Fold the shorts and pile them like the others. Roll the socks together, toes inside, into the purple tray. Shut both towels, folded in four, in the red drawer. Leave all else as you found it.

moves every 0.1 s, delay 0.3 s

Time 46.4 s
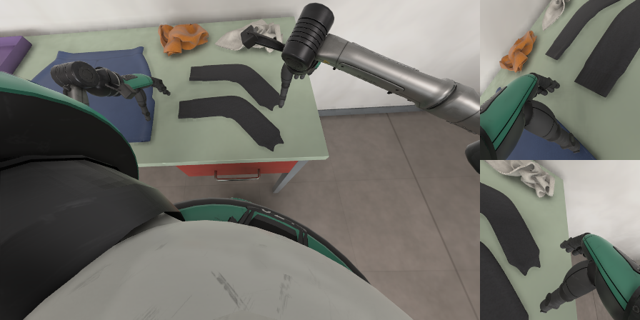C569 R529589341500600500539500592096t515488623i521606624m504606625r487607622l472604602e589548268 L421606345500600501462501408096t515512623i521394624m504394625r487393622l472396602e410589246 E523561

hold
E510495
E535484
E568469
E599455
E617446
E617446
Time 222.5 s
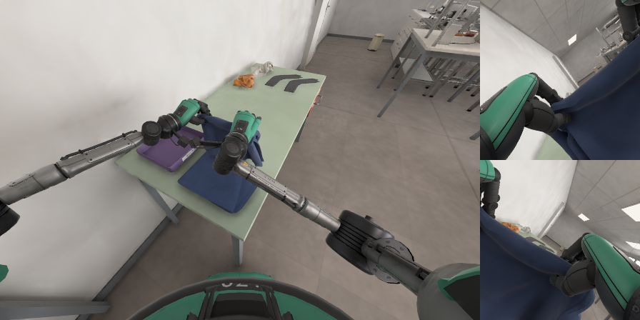C549 R504585364521572566523431569003t515530624i521549625m504548625r487547622l472587610e561591274 L469585384542566562463575445004t516467625i521449626m506448626r487451622l472451609e390560273 E500546

R513497521 L512497522
R513497522 L512497522
R513498521 L511497520
R512498519 L510498518
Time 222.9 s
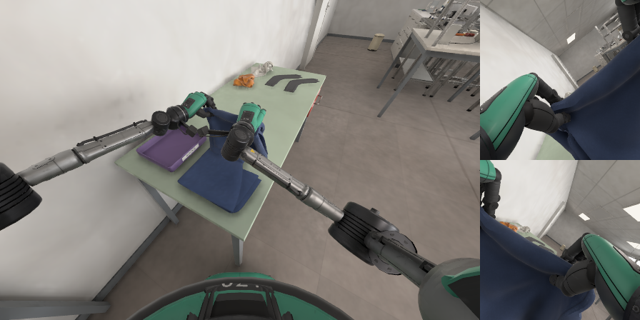C549 R509584372521573565523432569003t515530624i521549625m504548625r487547622l472587610e563588277 L473584392542567561462574444004t516467625i521449626m506448626r487451622l473451609e396558280 E500546

R510500516 L509499516
R508502513 L507503513
R506508509 L506509510
R504517507 L504517507
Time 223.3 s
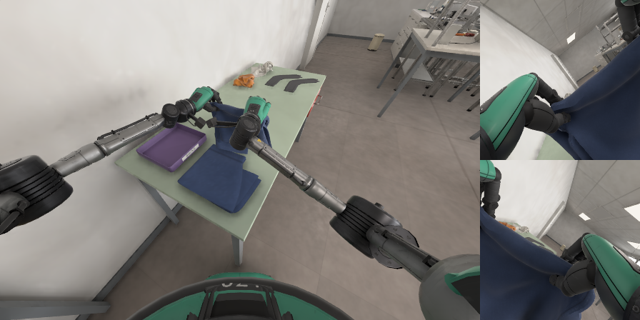C549 R513583380521573565523432570003t515530624i521549625m504548625r487547622l472587610e564586280 L478583400542567561462574444004t516467625i521449626m506448626r487451622l472451609e405560286 E500546

R502522503 L502522503
R499522499 L499522499e513521493
R497519494 L497519495e506516492
R496516491 L496515491e500513491
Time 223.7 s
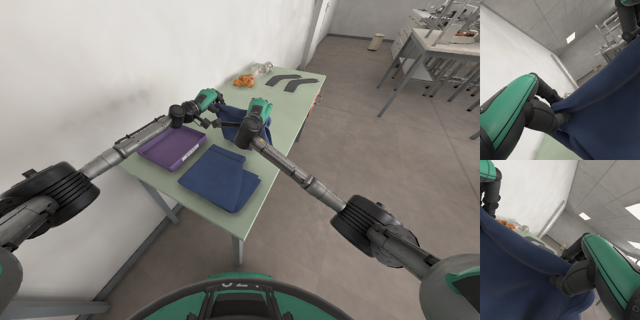C549 R516587385521573565523432570003t515530624i521549625m504548625r487547622l472587610e564586280 L480587405542567561462574444004t516467625i521449626m506448626r487451622l472451609e413567288 E500546

R496513490 L495513490e498511490
R496510491 L495509492e497508492
R497506494 L497505494e497505495
Le498502498
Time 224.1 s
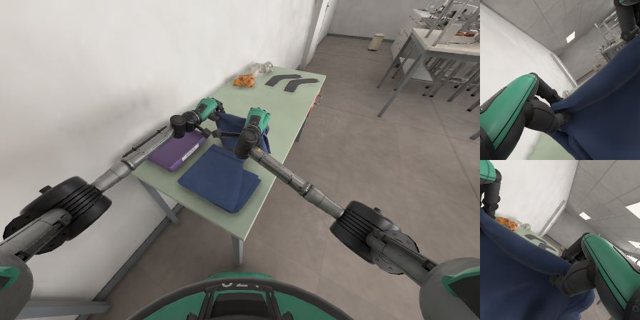C549 R515596383521573565523432569003t515530624i521549625m504548625r487547622l472587610e564588278 L479596403542567561462574444004t516467625i521449626m506448626r487451622l473451609e416574284 E500546

hold
L500499500
R500499499
hold
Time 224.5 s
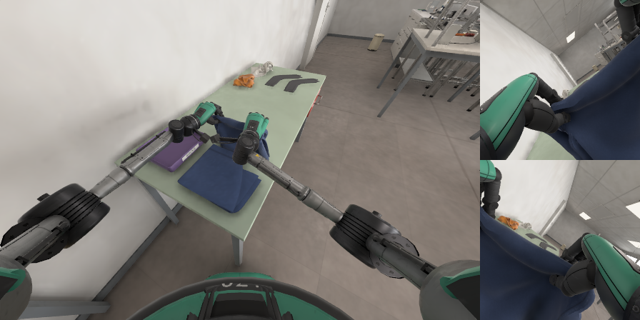C549 R514598381521573565523432569003t515530624i521549625m504548625r487547622l472587610e563589276 L478598401542567561462574444004t516467625i521449626m506448626r487451622l473451609e415577282 E500546

hold
hold
hold
hold
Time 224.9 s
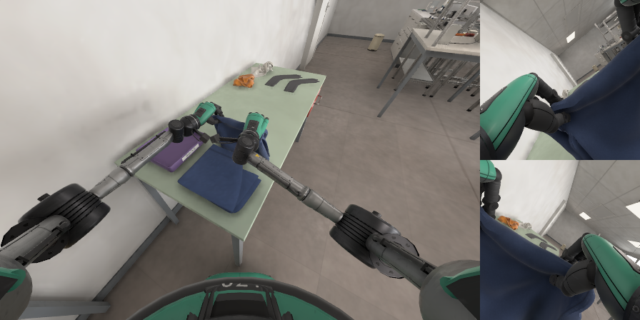C549 R514598381521573565523432569003t515530624i521549625m504548625r487547622l472587610e563589276 L478598401542567561462574444004t516467625i521449626m506448626r487451622l472451609e415577282 E500546

R499501497 L499501497
R497503494 L497503495
R495505490 L495506491
R494506488e501503497 L493507488
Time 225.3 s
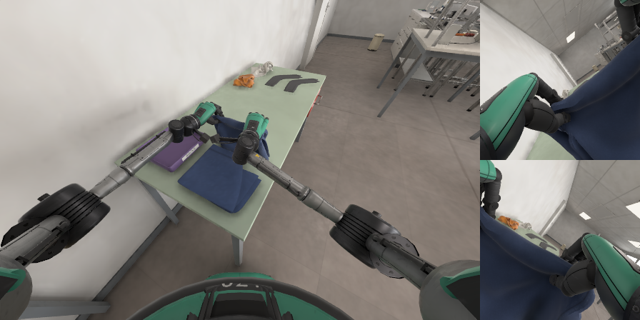C549 R514598381521573565523432569003t515530624i521549625m504548625r487547622l472587610e563589276 L478598401542567561462574444004t516467625i521449626m506448626r487451622l472451609e415577282 E500546

R493507487 L492507487
R493507487 L492507487
R492507485 L492507486501500500500
R492507485 L492507485
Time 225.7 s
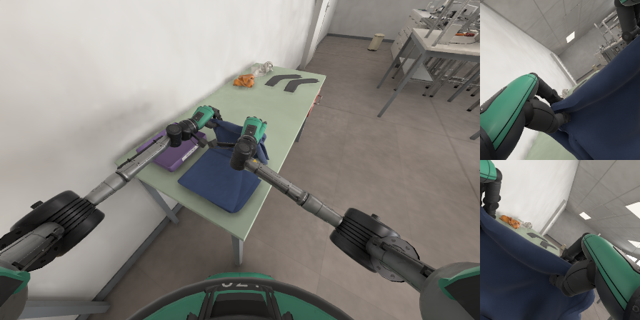C549 R512600378521573565523432569003t515530624i521549625m504548625r487547622l472587610e563590275 L476601397542567561462574444004t516467625i521449626m506448626r487451622l472451609e413579279 E500546

R492506485 L492506485
R493505485501500500500 L492505486
R492505485 L492506485e493505486
R492505485 L492506485501500499500e494506485
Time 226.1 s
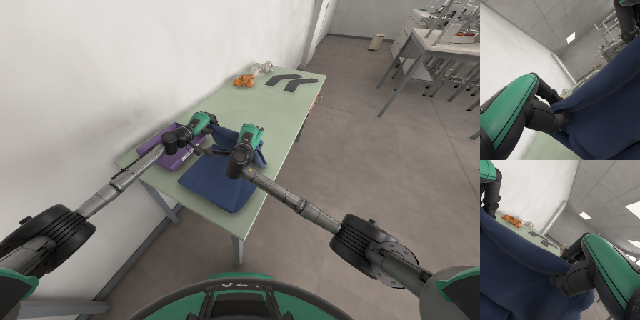C549 R509603372521573565523432569003t515530624i521549625m504548625r487547622l472587610e563592272 L473604392542567562462574445004t516467625i521449626m506448626r487451622l472451609e409582273 E500546

R492505485 L492506486e495507485
R492506484 L492506486e496508485
R492506485501500500500 L492506486e497509484
R492506485 L492506485501500500500e499509483
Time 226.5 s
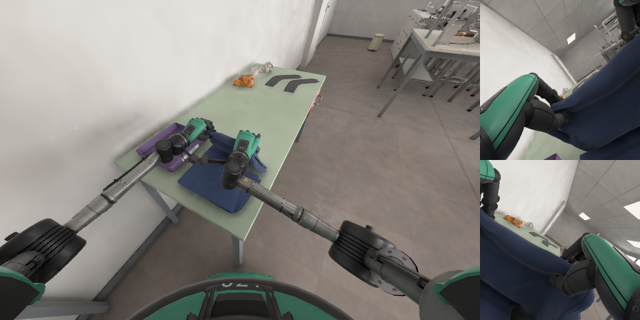C549 R505606365521572566522431569003t515530624i521549625m504548625r487547622l472587610e562594269 L469607385542566562463575446004t516467625i521449626m506448626r487451622l473451609e406584267 E500546

R492507485501500499500 L492507485501500499500e500509482
R492506485502500499500 L492506486501500499500e501509483
R493507485 L492507486501500499500e502509483
R493507486501500500500 L492508486e502509483
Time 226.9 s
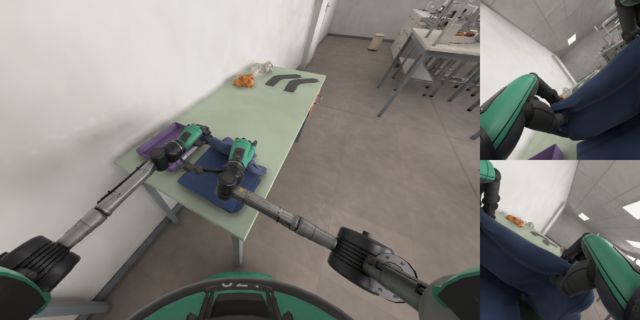C549 R502609359521572567522430568003t515530624i521549625m504548625r487547622l472587610e561596267 L466609379542565563463576446004t516467625i521449626m506448626r487451622l473451609e405588260 E500546

R493507486501500500500 L492507486502500499500e503508483
R493508485501500499500 L493508486e505509483
R493508485502500499500 L493508486502500499500e506509483
R492509486 L493509486502500499500e508509483
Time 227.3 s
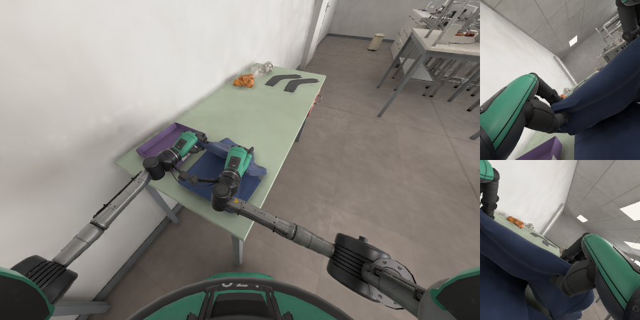C549 R499612354522570568522428566003t515530624i521549625m504548625r487547622l472587610e559598264 L463612374543564564464577447004t516467625i521449626m506448626r487451622l472451609e406592252 E500546

R492509486502500500500 L492509486502500499500
R493509486502500499500 L492509487502500499500
R493510486502500499500 L493510487502500499500
R493510487502500499500 L493510487502500498500
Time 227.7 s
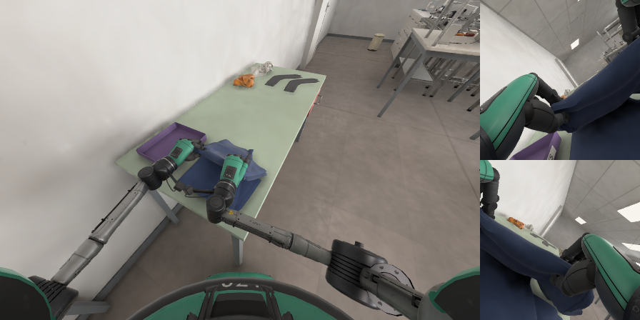C549 R495616348523568570521426564003t515530624i521549625m504548625r487547622l472587610e558599262 L459616367544561566466579450004t516467625i521449626m506448626r487451622l472451609e408596245 E500546

R493509486502500500500 L493510487502500498500
R493510486502500500500 L493510487502500499500
R493510487503500499500 L493510487502500499500
R493510487503500499500 L493510487502500499500
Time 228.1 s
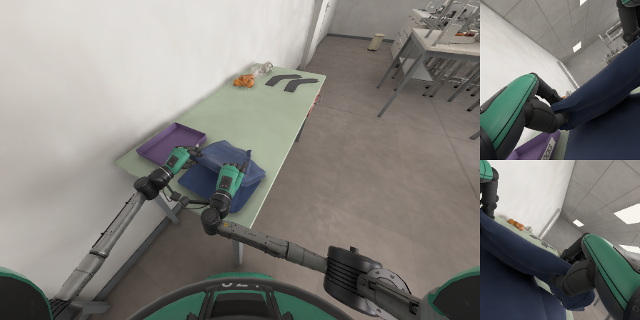C549 R492620342523565572520424562003t515530624i521549625m504548625r487547622l472587610e556600259 L456620362546558567467581452004t516467625i521449626m506448626r487451622l473451609e412599238 E500546

R494509488502500500500 L494510489502500498500
R495508489502500500500 L495508490502500499500
R496507492e496500500 L496507492502500499500
R497505494501500499500 L497504495
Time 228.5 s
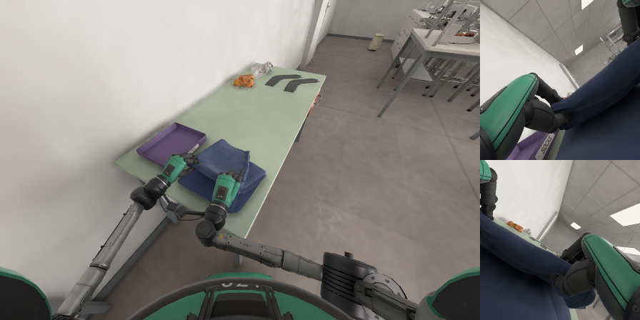C549 R489624337524562575519421559003t515530624i521549625m504548625r487547622l472587610e553601256 L453624357547555569469583454004t516467625i521449626m506448626r487451622l473451609e416601233 E500546

hold
L499501499
hold
hold
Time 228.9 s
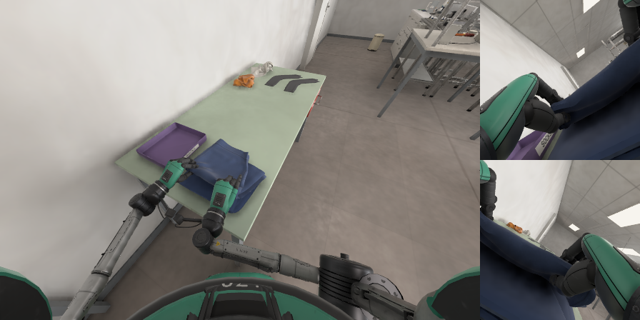C549 R488627334525560576519420557003t515530624i521549625m504548625r487547622l472587610e552602256 L452627354547553570470585456004t516467625i521448626m506448626r487451622l473451609e419602231 E500546

L500499500
hold
R500500499
L500498500
R499499499
R499499499
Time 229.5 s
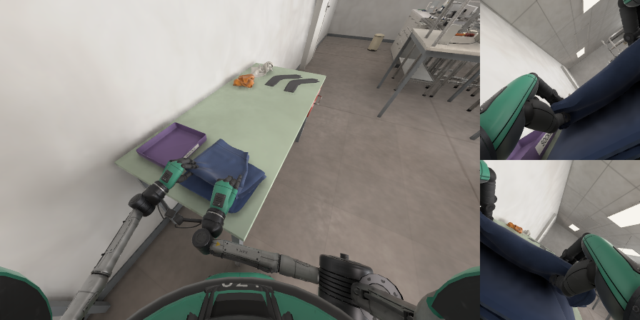C549 R488627334525560576518420557003t515530624i521549625m504548625r487547622l472587610e551602256 L452627354548553570470585456004t516467625i521448626m506448626r487451622l472451609e419602231 E500546

hold
hold
R499500497 L498500498
R498500494 L497500495
R496500491499500500500 L496501492499500500500
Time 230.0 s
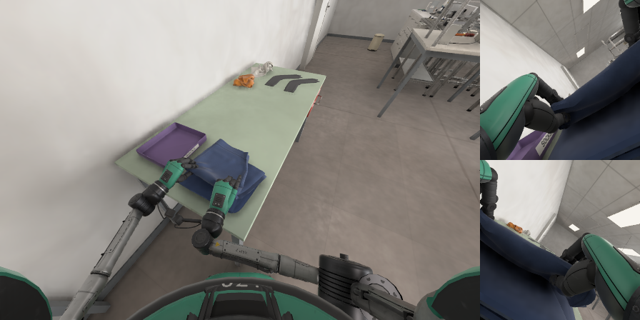C549 R488627334525560576518420557003t515530624i521549625m504548625r487547622l472587610e551602256 L452627354547553570470585456004t516467625i521448626m506448626r487451622l472451609e419602231 E500546

R494500490 L495501490e492497491
R494501490499500501500 L494501489499500501500e492497491
R495501490 L494501490e495498491
R496500492 L496500493
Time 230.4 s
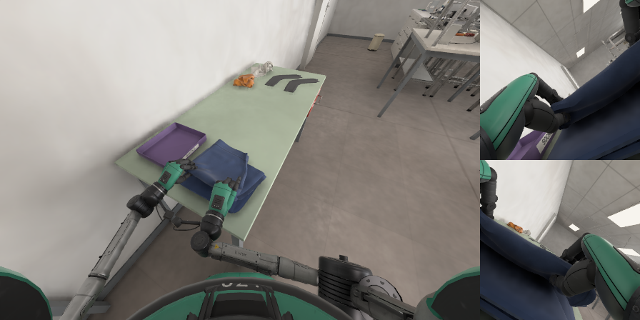C549 R487627332525560576518420558003t515530624i521549625m504548625r487547622l472587610e551602255 L451627352548554570470584456004t516467625i521448626m506448626r487451622l472451609e418602229 E500546

R498500494 L497500495
R499500497 L498500497
hold
hold
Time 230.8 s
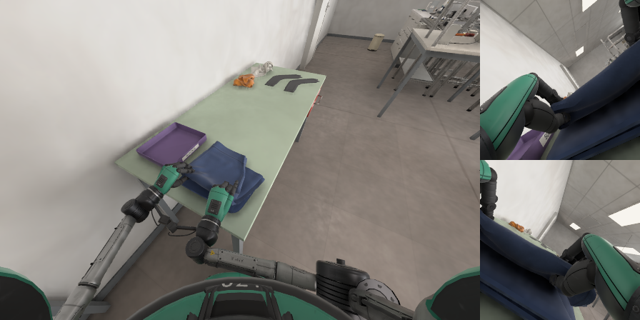C549 R485628328524561575519421558003t515530624i521549625m504548625r487547622l472587610e549602253 L449628348547555569469584455004t516467625i521448626m506448626r487451622l472451609e416601225 E500546

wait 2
Rt505541480i497478489m501490494r500502500 Lt504457477i498523488m499512493r500499500l499498500
R500499500499500500500t502523492i499496497m500504499r498514503l500496501 L500499500499500501500t501477490i499503498m498499497r500491500l497490501
Rt500499499i500516501m500518500r499524502l501489500 Lt499503498i500486500m498484500r500482500l499481501
R500499500498500501500t500490500i500521500m501521500r499520499l501489500 L500499500499500501500t499513500i500482500m498486499r500481499l500480500
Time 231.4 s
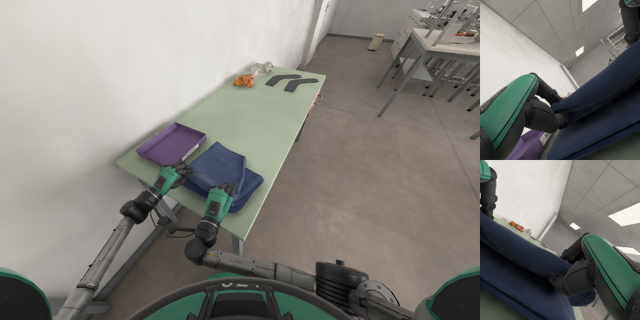C549 R484628327524561575519421558003t515530624i521549625m504548625r487547622l472587610e549603253 L448628347547554569469584455004t516467625i521448626m506448626r487451622l472451609e416601225 E500546

R500498499t500485500i500521499m501520499r501512498l500495499 L500499500499500501500t499517501i500481499m498484499r501487499
R500498500498500501500t500486500i500512499m500510500r501506498l500501499 L501498500498500501500t499515500i500489498m499491499r501492499l501492499
Rt500492500i500504500m500503500l500501499 Lt499509499i500497499m499496500l501495499
R500499500498500500500i500499500l500500499 L500499500499500501500i500501500r500498500
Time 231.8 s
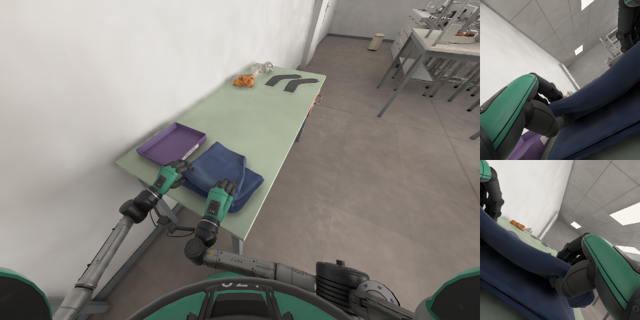C549 R484628327524563574520422560026t515526624i521567626m504567625r486569623l473575611e549603253 L448628348546556569468583454025t516473624i521432626m505433625r487432622l471431610e415600225 E500546

L500499500499500501500
R501498500498500501500t500501500 L500498500498500501500t500496500i500501500
Rt500503500 Lt500494501
R500498500t499504500 L500498500499500501500
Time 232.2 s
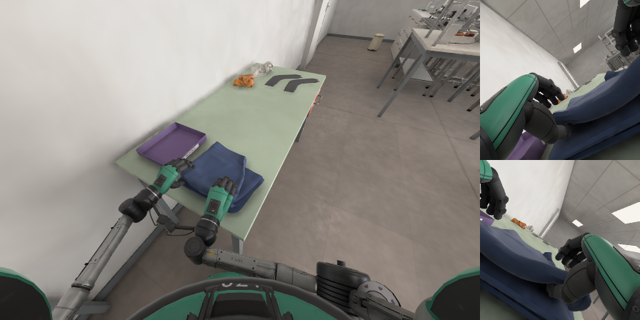C549 R484627327523565573520424561043t515515624i521574625m504573625r487573621l472576609e549603253 L448627348546558568467582452044t515485624i521426625m504427625r488427621l472425609e413600224 E500546

R500499500499500500500t499504500
Rt500504500
hold
hold
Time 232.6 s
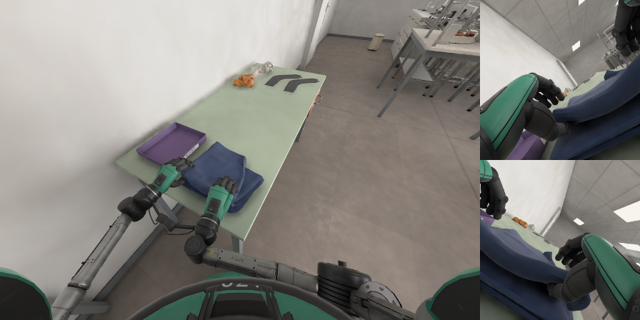C549 R484627327523566572521425563041t515517624i521573625m504573625r487573621l472576609e550603252 L448627348545560566466580451039t515481624i521427625m504427625r487427621l472424609e411599225 E500546

hold
Rt500502500
Le505502499
Le513506498
Le519508498
L500499500499500500500e520508498
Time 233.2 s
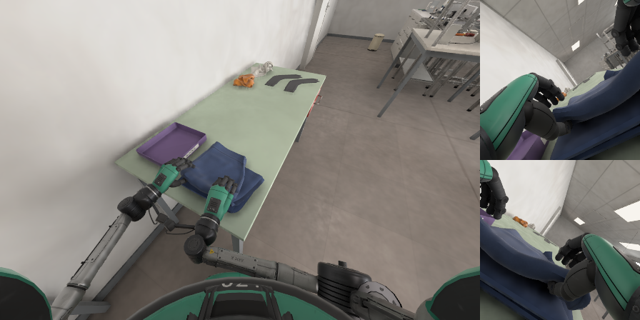C549 R484627327523567571521425563038t515521624i521573625m504573625r487573621l472576609e550603252 L448627348545560566466580451038t515480625i521427625m504427625r487427621l472424609e411599224 E500546

R498499497t500500501 L499499497e515505496
R496499493499500500500 L497499493e508502493
R494499488 L494499489499500501500e500499489
R492499485498500501500 L492499485
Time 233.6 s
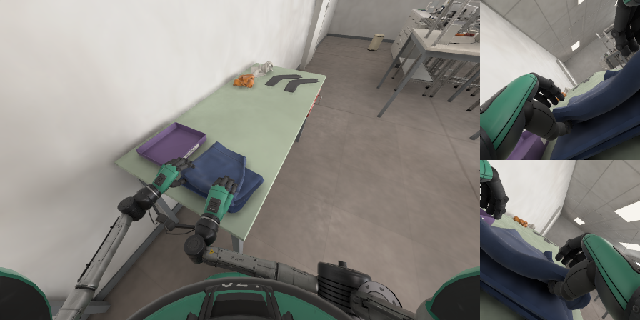C549 R484627327523567571521425563037t515522624i521573625m504573625r487573621l472576609e550603252 L448627348545560566466580450038t515480625i521427625m504427625r487427621l472424609e418601224 E500546

R490498483498500501500t500500499 L490498483498500501500
R490497482498500501500 L490498482498500501500
R490498481498500500500 L489497482498500501500
R490498481498500500500 L490497481498500501500
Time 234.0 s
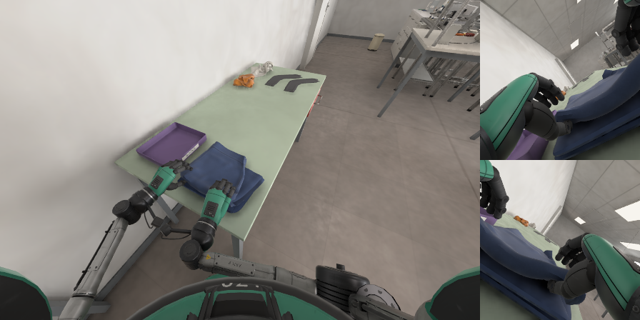C549 R482627323523568570521427565037t515521625i521573625m504573625r487573621l472576609e549603251 L446626343544561565465579449038t515480625i521427625m504427625r487427621l472424609e419601220 E500546

R490496482498500501500 L490496482498500502500
R491495484497500501500e495499501 L491496484498500502500
R493491487495500501500e497497509 L492492487497500502500
R494487491494500502500e498497507 L494487490495500503500
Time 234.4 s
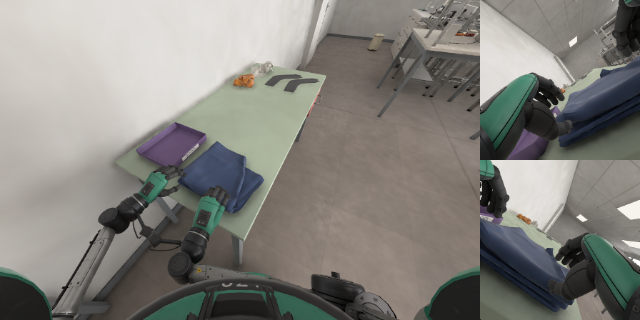C549 R478626316522570568522428566037t515521624i521573625m504573625r487573621l472576609e545604247 L442626337543564564464577447038t515480625i521427625m504427625r487427621l472424609e416599212 E500546

R496482493493500502500e497499502 L496481493494501504500
R497478494493500502500e497499501 L497478495493500504500e463474497
R498477497493500502500e497498507 L498477497493500504500e459470501
R500477500493500503500e498496513 L499477499494500505500
